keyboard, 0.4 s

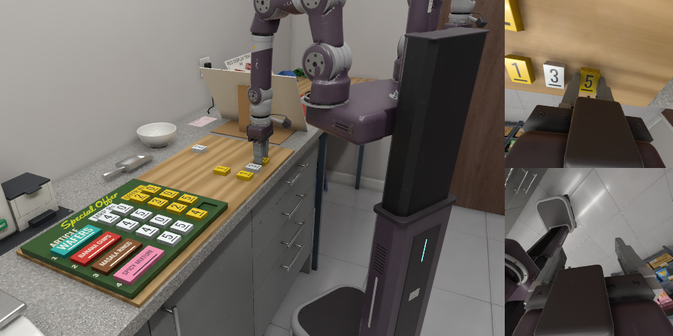R 700 270 1394, 0 100 0, 85 0 53, 94. L 21 550 1194, 1 100 0, 46 0 89, 33. Base. Camera 1493, -1 44 90, 100 2 0

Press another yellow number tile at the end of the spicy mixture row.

L> a1 r18 x33
